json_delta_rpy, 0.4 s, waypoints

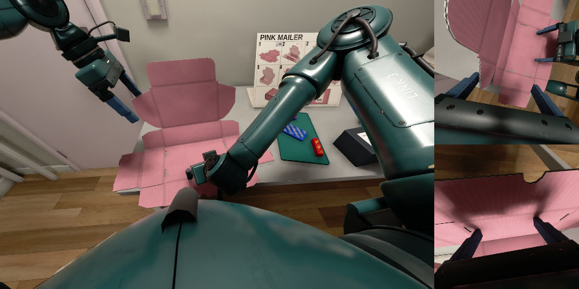R 361 -29 18, 62 14 -78, -21 98 0, 110. L 480 144 189, -1 -34 -94, -100 -6 3, 110. Base. Head -10 49. Camera 104 -14 419, 64 -12 -76, -18 -98 0

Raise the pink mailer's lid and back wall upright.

{"right": {"position": {"x": 2.0, "y": -0.4, "z": -8.8}, "rotation": {"roll": -0.2, "pitch": 0.9, "yaw": -0.5}}, "left": {"position": {"x": 2.1, "y": 0.1, "z": -5.0}, "rotation": {"roll": -1.9, "pitch": 4.0, "yaw": -1.3}, "grip": 0.65}, "base": {"forward": -0.1, "left": 0.0, "turn_left": 0.0}}
